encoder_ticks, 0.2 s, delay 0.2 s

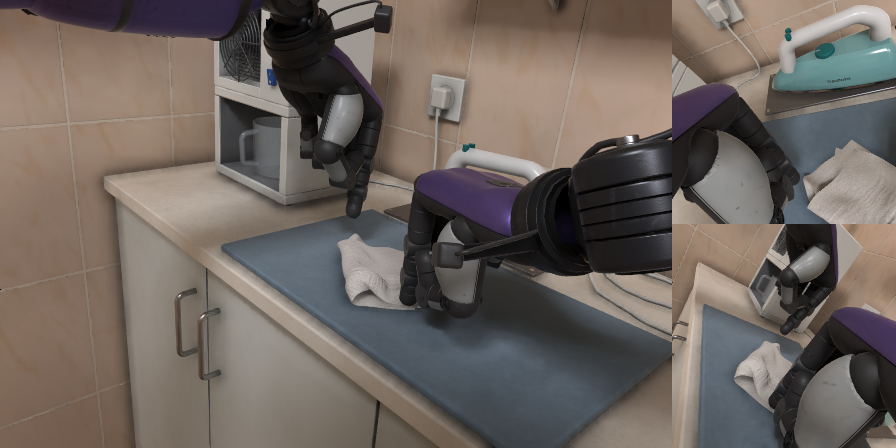R joints -52 119 40 124 12 -31 100, 793 -327 875, 36 21 -91, 87 27 41, 0, tips 37 77 141, 30 85 218, 11 76 130, -17 70 116, -39 68 105. L joints 102 -17 -96 27 -89 60 -151, 970 -233 922, -14 -9 -99, -93 35 10, 0, tips 36 -77 140, 30 -84 218, 11 -76 130, -18 -70 116, -39 -68 105. Torso joints 343. Camera 169 -256 1204, 93 5 -37, 8 -99 7
1454,3407,2503,3459,2186,1694,3188,0,37,77,141,30,85,218,11,76,130,-17,70,116,-39,68,105,3210,1849,958,2359,1040,2729,326,0,36,-77,140,30,-84,218,11,-76,130,-18,-70,116,-39,-68,105,343

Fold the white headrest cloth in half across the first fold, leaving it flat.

1445,3418,2512,3462,2184,1680,3196,0,37,77,140,30,85,219,11,76,130,-17,70,116,-39,67,104,3210,1849,958,2358,1040,2729,325,0,36,-77,140,30,-84,218,11,-76,130,-18,-70,116,-39,-68,105,343
